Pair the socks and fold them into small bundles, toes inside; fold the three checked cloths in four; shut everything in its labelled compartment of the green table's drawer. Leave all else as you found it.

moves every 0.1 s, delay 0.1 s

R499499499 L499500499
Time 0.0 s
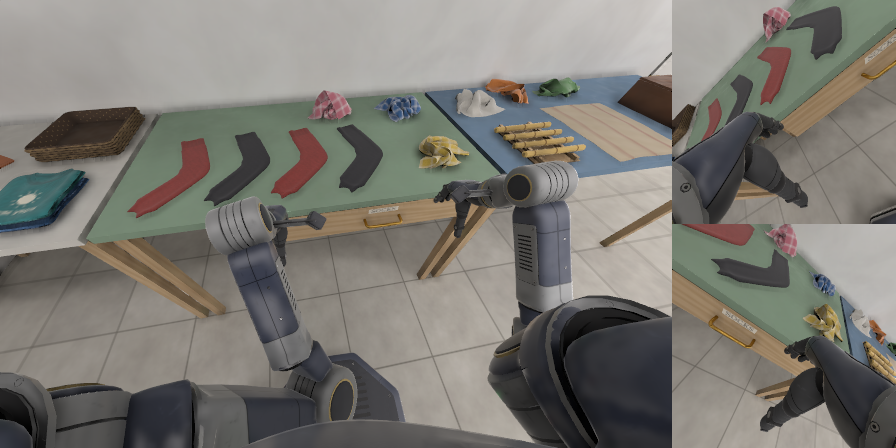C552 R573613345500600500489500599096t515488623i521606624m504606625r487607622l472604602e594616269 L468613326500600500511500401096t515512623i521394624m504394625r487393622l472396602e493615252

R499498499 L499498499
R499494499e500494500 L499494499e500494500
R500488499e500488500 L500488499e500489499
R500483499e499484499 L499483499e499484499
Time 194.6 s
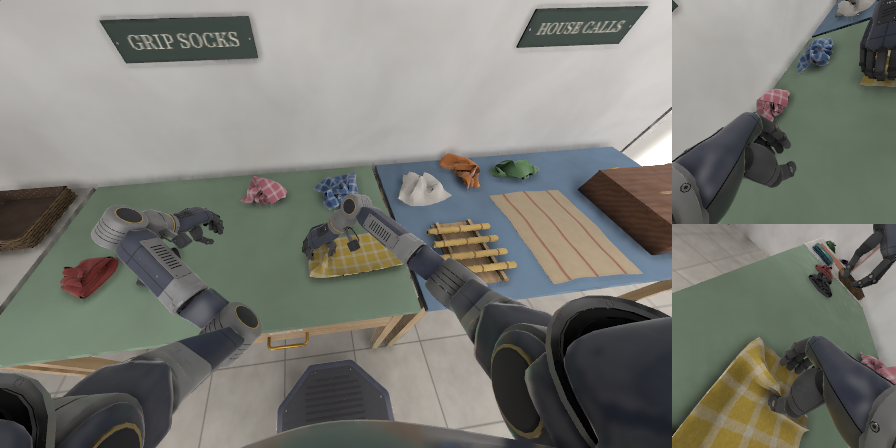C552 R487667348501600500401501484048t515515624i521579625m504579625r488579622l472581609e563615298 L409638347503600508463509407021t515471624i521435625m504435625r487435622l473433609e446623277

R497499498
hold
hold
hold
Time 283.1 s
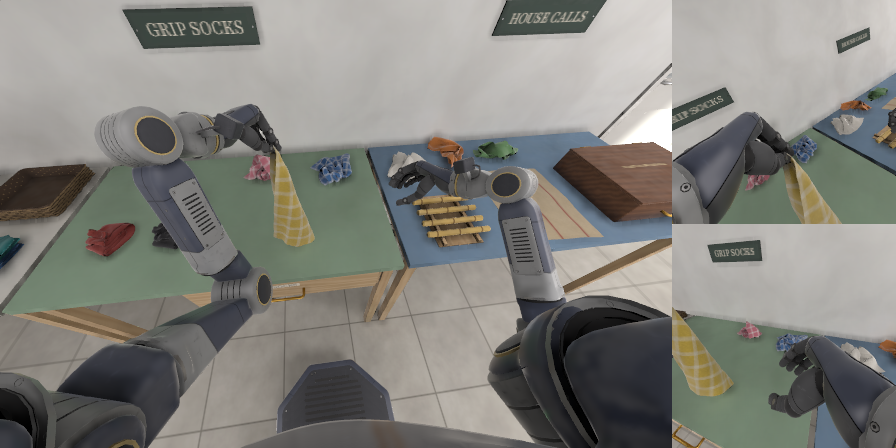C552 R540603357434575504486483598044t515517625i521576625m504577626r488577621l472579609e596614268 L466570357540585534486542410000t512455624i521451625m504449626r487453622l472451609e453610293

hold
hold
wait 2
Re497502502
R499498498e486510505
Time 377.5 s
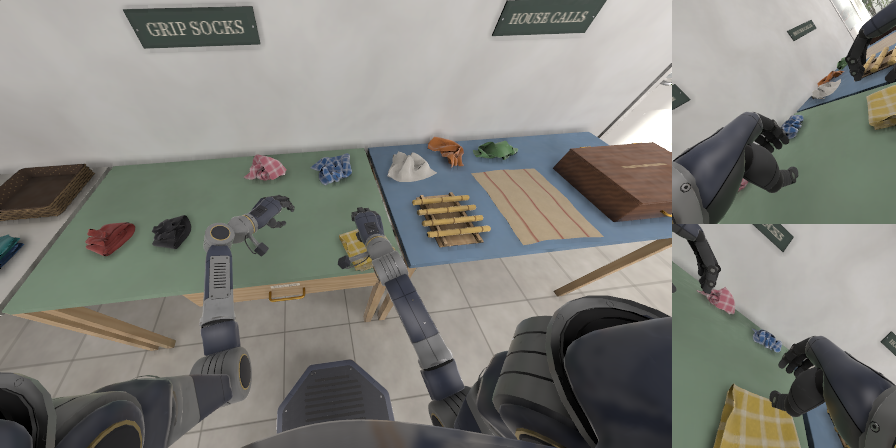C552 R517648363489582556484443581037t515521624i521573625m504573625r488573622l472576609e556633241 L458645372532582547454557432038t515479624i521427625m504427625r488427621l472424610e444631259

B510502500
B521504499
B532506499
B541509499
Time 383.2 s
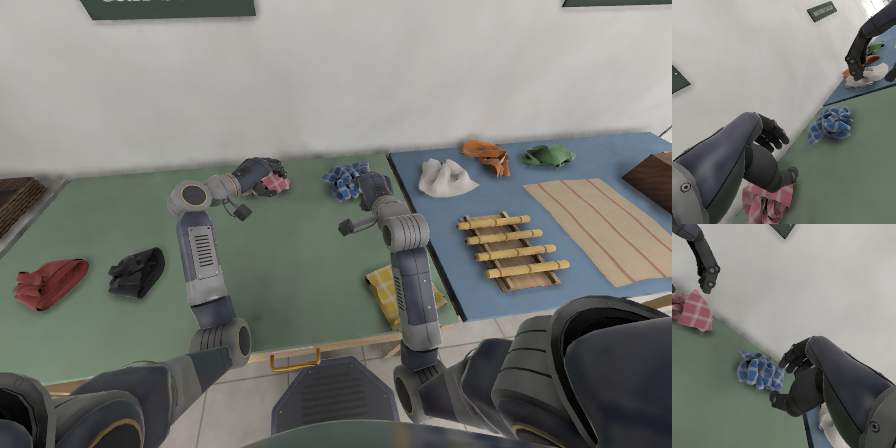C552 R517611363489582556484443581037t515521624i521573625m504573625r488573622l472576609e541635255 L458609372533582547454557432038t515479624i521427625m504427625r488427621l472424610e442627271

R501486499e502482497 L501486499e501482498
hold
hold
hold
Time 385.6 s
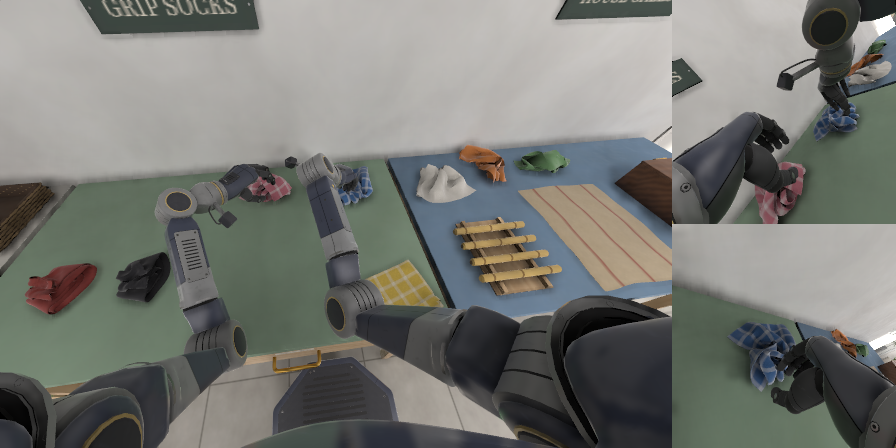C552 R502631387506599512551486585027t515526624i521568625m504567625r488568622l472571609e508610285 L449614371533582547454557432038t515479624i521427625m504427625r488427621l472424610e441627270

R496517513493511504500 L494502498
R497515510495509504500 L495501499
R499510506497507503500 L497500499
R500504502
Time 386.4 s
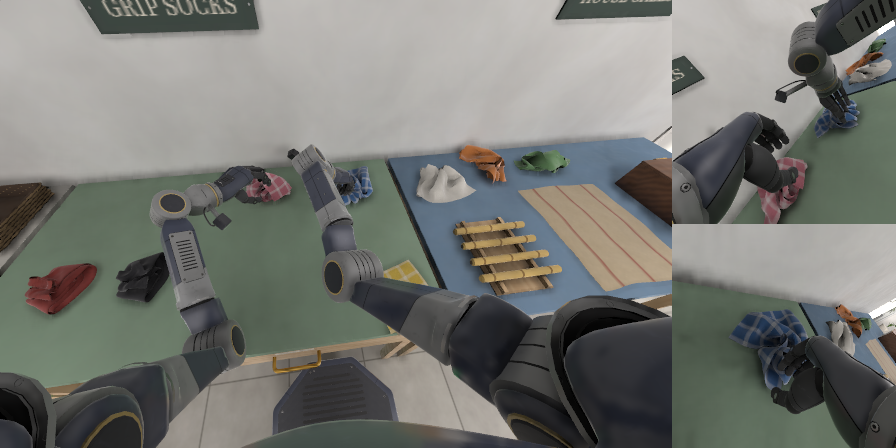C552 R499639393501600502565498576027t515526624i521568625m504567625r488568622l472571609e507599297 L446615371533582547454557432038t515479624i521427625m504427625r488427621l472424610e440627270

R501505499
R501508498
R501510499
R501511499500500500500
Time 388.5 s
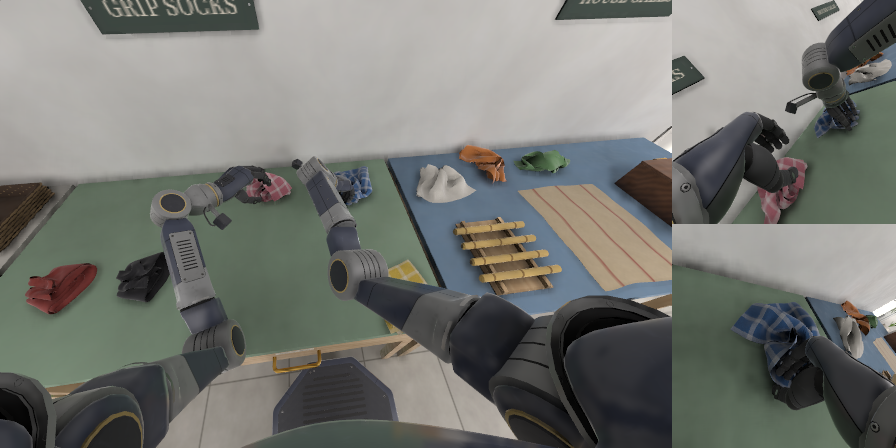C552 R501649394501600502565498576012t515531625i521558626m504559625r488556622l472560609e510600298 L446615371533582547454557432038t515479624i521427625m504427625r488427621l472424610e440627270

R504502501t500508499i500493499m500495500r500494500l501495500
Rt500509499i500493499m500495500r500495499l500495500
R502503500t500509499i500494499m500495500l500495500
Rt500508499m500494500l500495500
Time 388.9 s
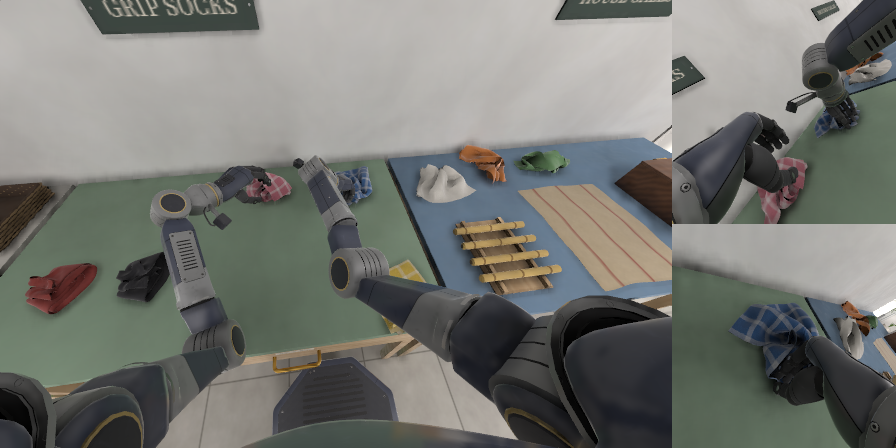C552 R502648395501600502565498576001t515535625i521551626m504553626r488549622l472553609e510600299 L446615371533582547454557432038t515479624i521427625m504427625r488427621l472424610e440627270

Rt501510499
R502502498t502513496i499496499m500497498
R501500497500499499500t503526490i498489496m501494496
R501496496501497499500t504535483i497483492m501492495
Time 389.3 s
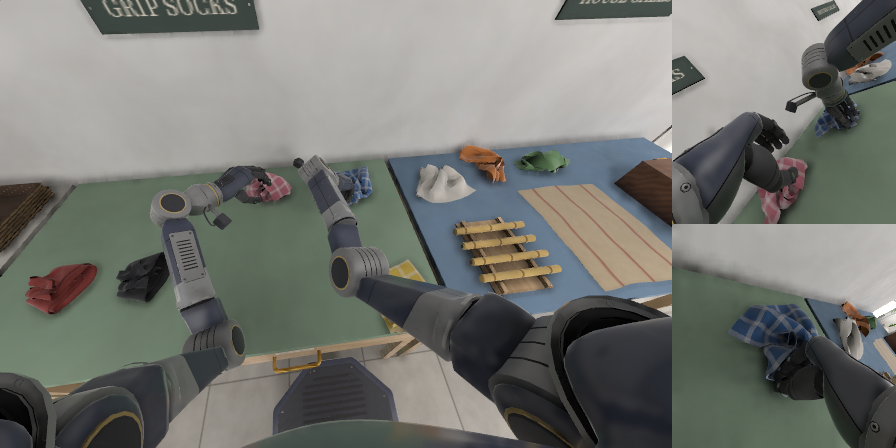C552 R502648395501600502565498576000t514538626i521549625m504549626r488547621l472549609e510600299 L446615371533582547454557432038t515479624i521427625m504427625r488427621l472424610e440627270

R502489495503495498500t505533483i498481491m501492496
R502486494504494497500e496510487
R503485493504493497500e496510486
R504485492504493497500
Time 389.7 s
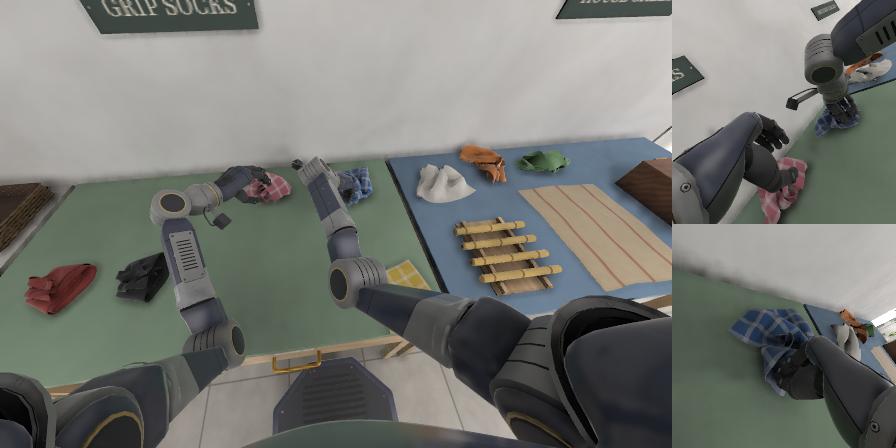C552 R502645394504600506560493580000t513545624i521549625m504549625r488547621l472549609e509604294 L446615371533582547454557432038t515479624i521427625m504427625r488427621l472424610e440627270

R506486491506491498500
R508487490507489498500t503505499i500497499m500500499r500503500l500504500
R511487489507488497500t503505498
R513486489508488497500t502504499i499498499
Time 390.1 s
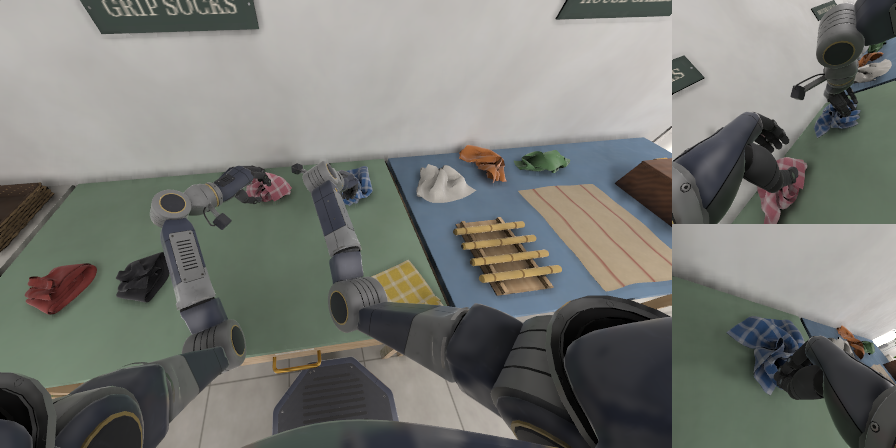C552 R505639391506599514548484586000t513544624i521549625m504549625r488548621l472549609e510611286 L446615371533582547454557432038t515479624i521427625m504427625r488427621l472424610e440627270

R516487487508488498500t501504498i499498499
R518488486507488498500t501503499i500498499m500499500
R522488486507488498500t501502499i500498499m499500500
R523488485507488498500i500498499
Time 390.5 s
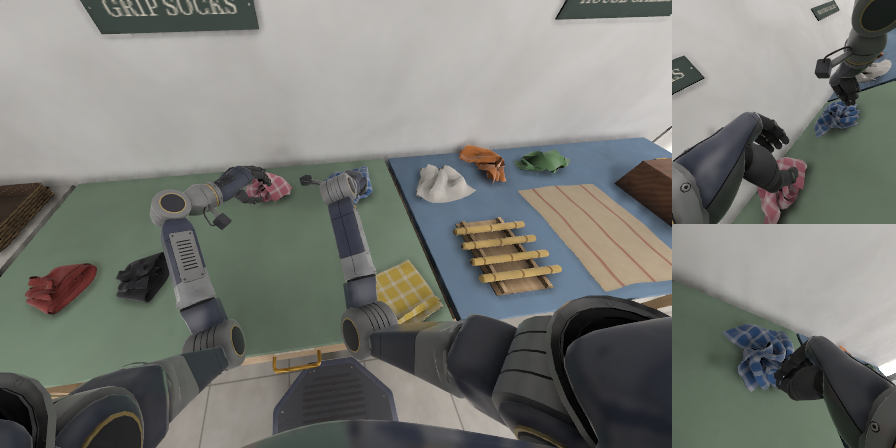C552 R511633386507596527530472591000t514543624i521551626m504550625r488550621l472552609e517621277 L446615371533582547454557432038t515479624i521427625m504427625r488427621l472424610e440627270

R525489484507488497500
R525490485507489497500t501503499m501500500
R522492487506491499500m501499500
R516494490504493499500
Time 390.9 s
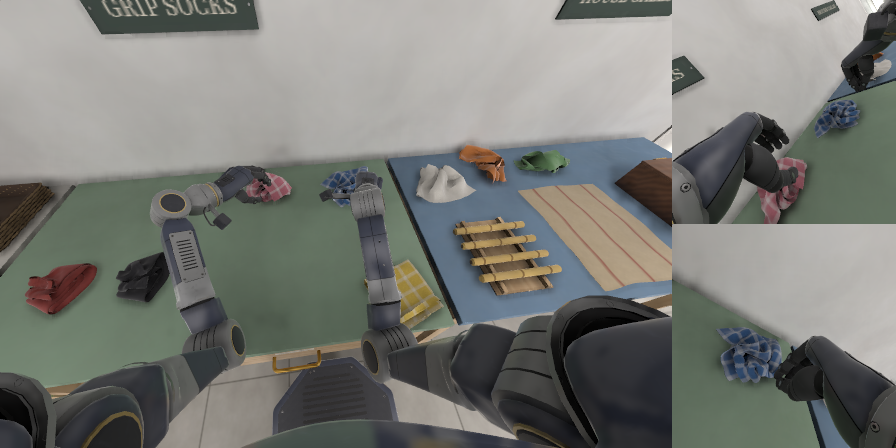C552 R521628380505592538512461591000t514543624i522551626m503550625r488550621l472552609e527628268 L446615371533582547454557432038t515479624i521427625m504427625r488427621l472424610e440627270

R509497494
R502499498501499500500
hold
hold
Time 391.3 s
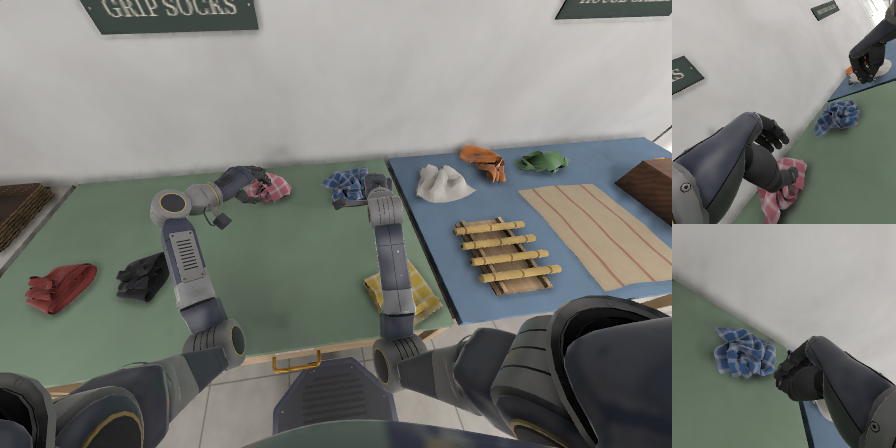C552 R525627378503591542506458590000t514543624i522551626m504550625r488550621l472552609e531630265 L446615371533582547454557432038t515479624i521427625m504427625r488427621l472424610e440627270

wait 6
Ri500499499
Rt500502498
R500500499i500499500
R495500500499502500500t500499499i500501500m500502499r500503501l500503500
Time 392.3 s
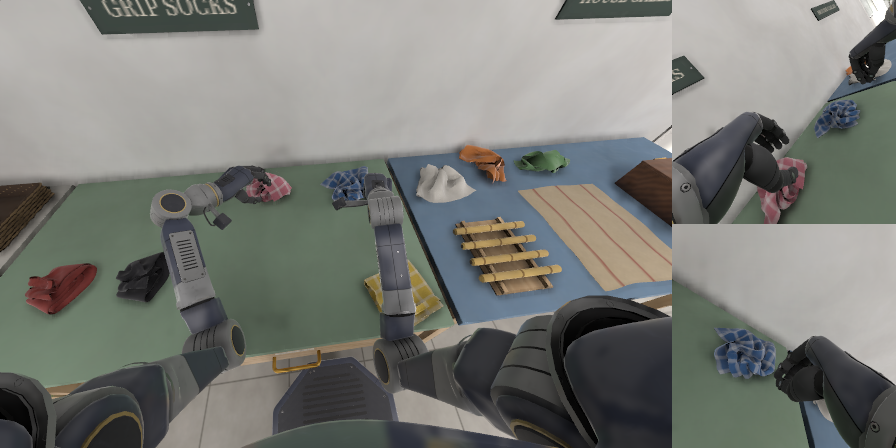C552 R525627378503591542506458590000t514543623i522552625m504550625r488550621l472552609e531630265 L446615371533582547454557432038t515479624i521427625m504427625r488427621l472424610e440627270

R490500502497505501500t500493501i501507501m500507501r500508501l500506500
R483499504495508502500t500487501i501509500m500512500r500507499l500510500
R479499506494511502500i500511500m500511500r500507499l500507500
R477499508493512501500i499507500r500507500l500507500
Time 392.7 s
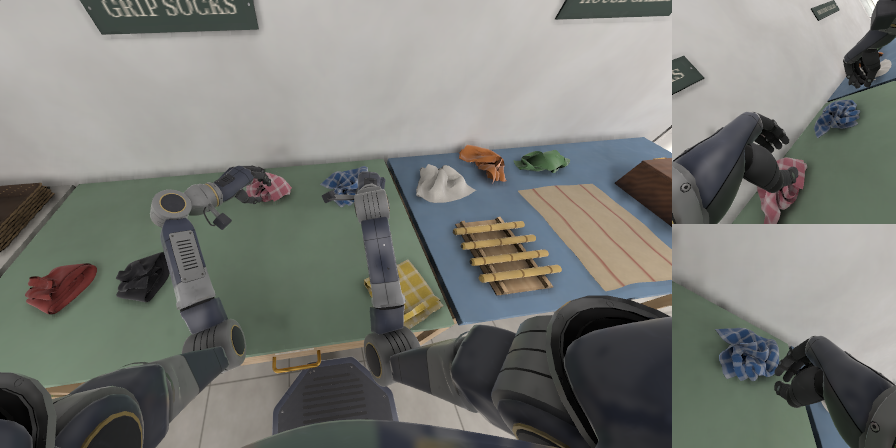C552 R520627379505593537515463592010t514534624i523559626m504559625r488557621l472560609e527628268 L446615371532582547454557432038t515479624i521427625m504427625r488427621l472424610e440627270

R477500508493512501500
R478500509493513502500t501500500i499500500
R480501510493513502500
R481502511493513502500
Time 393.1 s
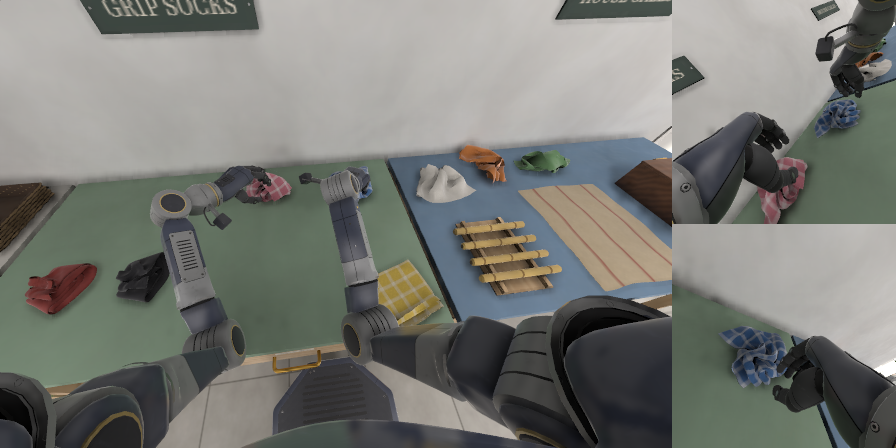C552 R510628383508596525534474590019t514530624i521564626m504563625r488563622l472565609e516621276 L446615371532582547454557432038t515479624i521427625m504427625r488427621l472424610e440627270

R482503511493513503500
R483507513494513504500
R483512516495513504500
R484516517495513504500
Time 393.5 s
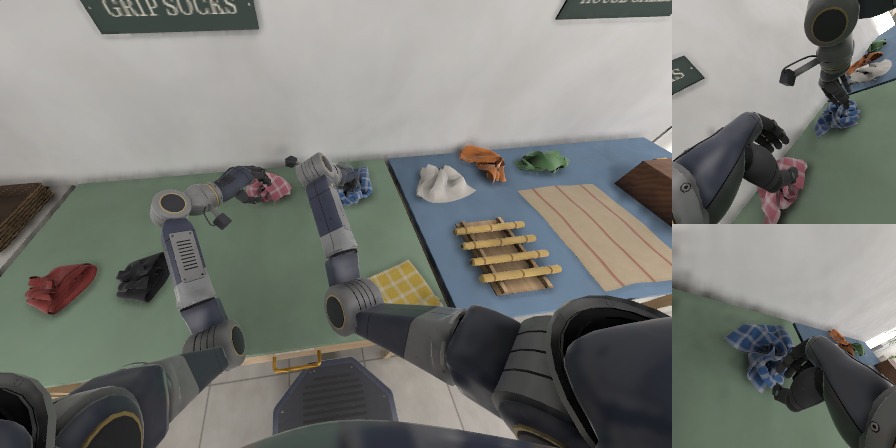C552 R502631388508599514553484584018t515530624i521563626m504563625r488563622l472565609e508610286 L446615371532582547454557432038t515479624i521427625m504427625r488427621l472424610e440627270

R485518516495512504500
R489519513495512504500
R493518509495512504500
R497516504497508502500
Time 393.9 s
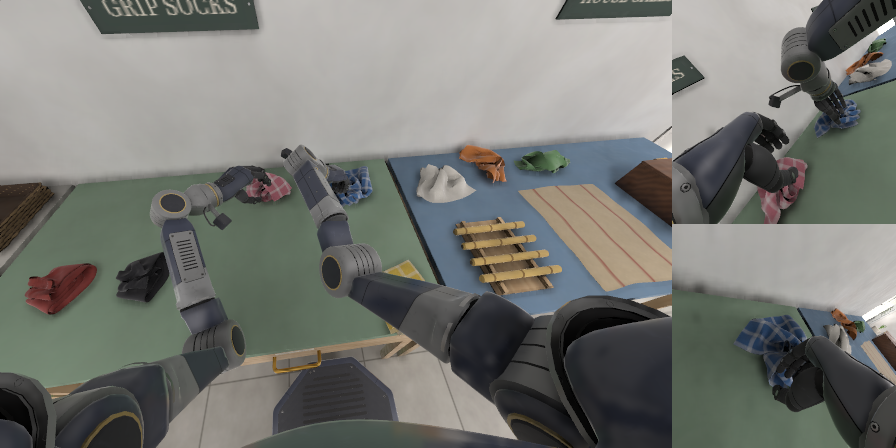C552 R496639395504600505568494573018t515530624i521563626m504563625r488563622l472565609e506596298 L446615371532582547454557432038t515479624i521427625m504427625r488427621l472424610e440627270

R500514501
R502514499500500501500
R503512499
R503510499
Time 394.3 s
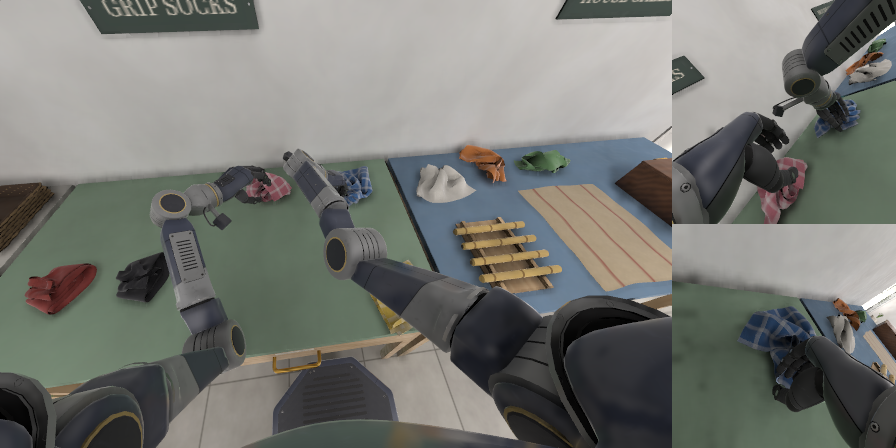C552 R495645396502600503572496569018t515530624i521563626m504563625r488563622l472565609e508590304 L446615371533582547454557432038t515479624i521427625m504427625r488427621l472424610e440627270

R502507499
R502504499
hold
hold
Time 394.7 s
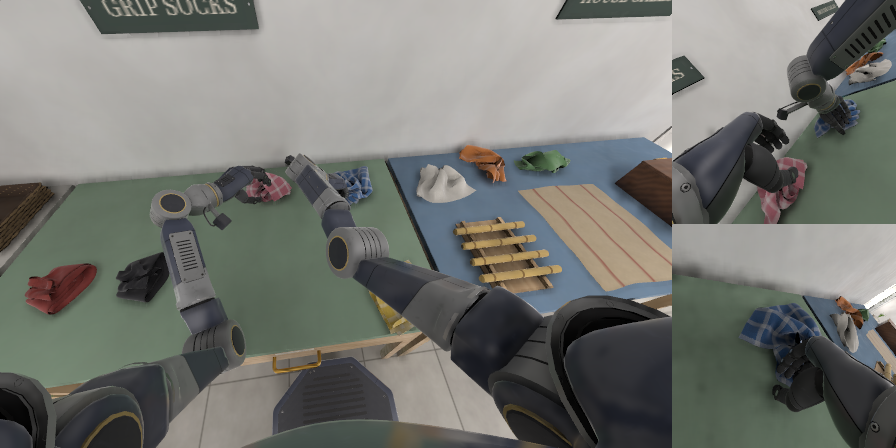C552 R496648396502600503572497569018t515530624i521563626m504563625r488563622l472565609e509591304 L446615371533582547454557432038t515479624i521427625m504427625r488427621l472424610e440627270

hold
R501499498
R501498498500499500500t500493501i500507500m500507501r500508500l500508500
R501496497500495500500t500491501i500509500m500509501r500510500l500510500
R502493497500491500500m500508500
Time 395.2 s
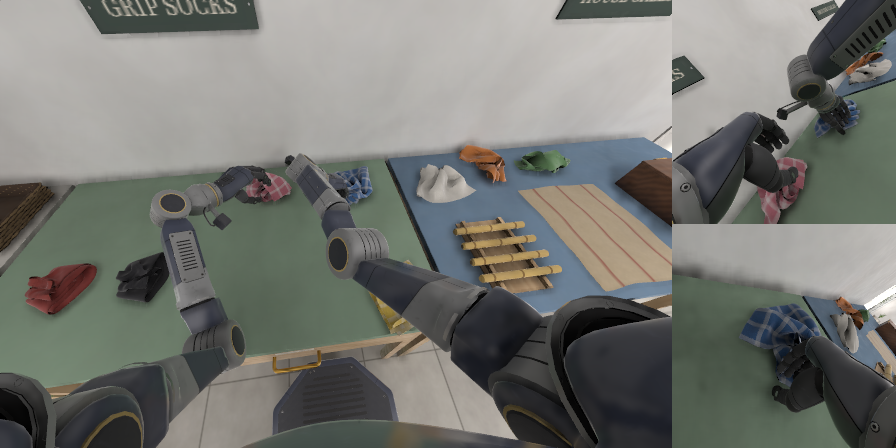C552 R496648396502600503571497571025t515527624i521567626m504567626r488568622l472570609e509591304 L446615371533582547454557432038t515479624i521427625m504427625r488427621l472424610e440627270

R504489496501487500500
R504488496501485499500e496518482
R504490495501484499500e497515484
R504492496501483500500
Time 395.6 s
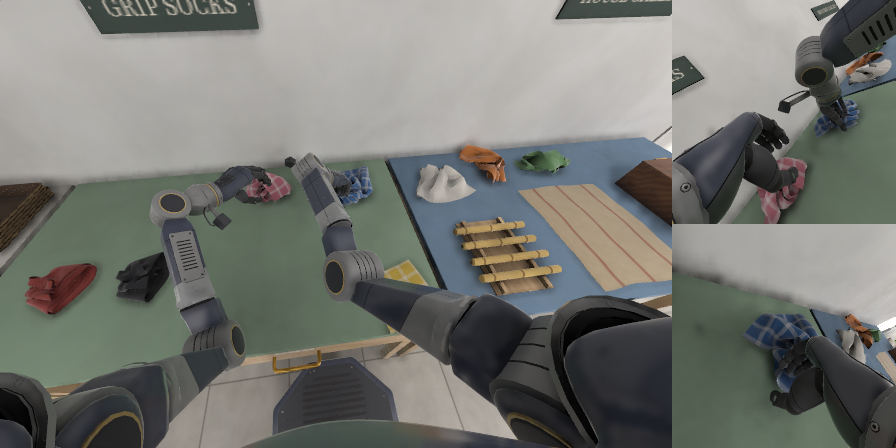C552 R497644395502600504555495583036t514521625i521572626m504573625r488573622l472575609e507599297 L446615371533582547454557432038t515479624i521427625m504427625r488427621l472424610e440627270

R505496497500483500500
R506499497500483500500
R505499497501483500500
R505499497501483500500
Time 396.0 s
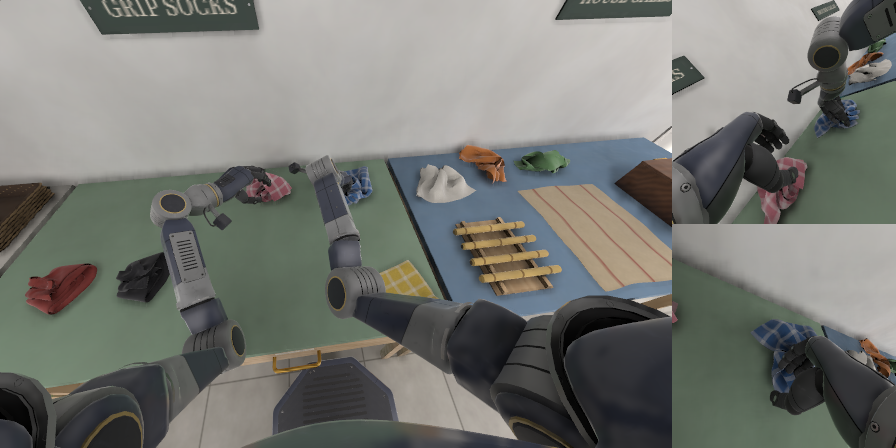C552 R499643394501600505532495595036t514521625i521572626m504573625r488573622l472575609e508606291 L446615371533582547454557432038t515479624i521427625m504427625r488427621l472424610e440627270

R506500497500484500500
R506500497500484500500
R506500497501483500500
R506500498501483500500
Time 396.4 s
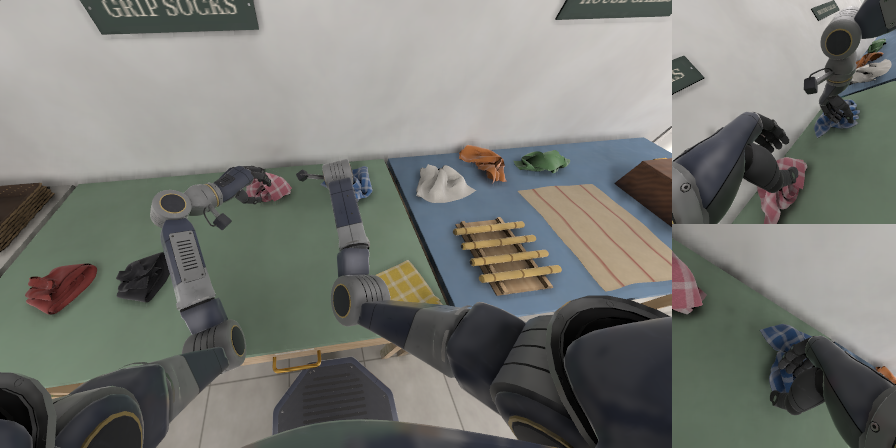C552 R500643393500600506507494600036t514521625i521572626m504573625r488573622l472575609e511610289 L446615371533582547454557432038t515479624i521427625m504427625r488427621l472424610e440627270

R506500498500483500500
R505501497500483500500
R505501497500483500500e505500504
R504500498500483500500
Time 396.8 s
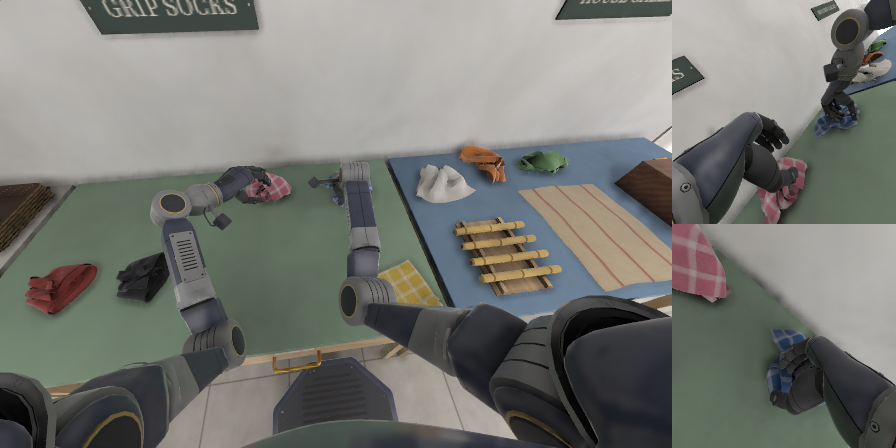C552 R502643392499600506481494598036t514521625i521572626m504573625r488573622l472575609e515613289 L446615371533582547454557432038t515479624i521427625m504427625r488427621l472424610e440627270

R503500499500483500500
R502502499500485500500
R502503499500488501500
R501504499500491501500
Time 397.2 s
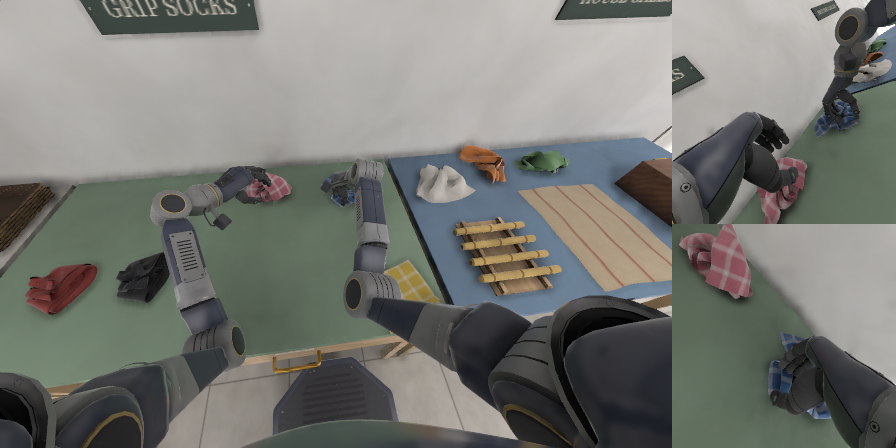C552 R503644392498600506458494591036t514521625i521572626m504573625r488573622l472575609e517612291 L446615371533582547454557432038t515479624i521427625m504427625r488427621l472424610e440627270

R501508499
R501511498
R501511498
R501508499
